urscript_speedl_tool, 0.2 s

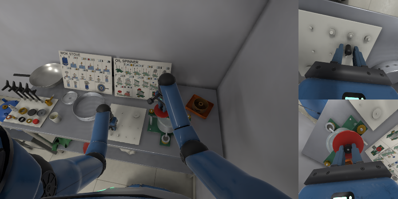R 78 710 453, 0 100 0, -68 0 73, 24. L -252 918 425, 0 100 0, -98 0 18, 32. Base. Camera 951, 0 81 58, 100 0 0

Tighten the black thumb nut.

speedl(in_tool([0.003, 0.002, 0.000, 0.00, 0.00, 2.12]), a=5) # right
rq_move(255) # right
speedl(in_tool([0.000, 0.000, 0.000, 0.00, 0.00, 0.00]), a=5) # left
rq_move(169) # left
set_base([0.000, 0.000, 0.00])
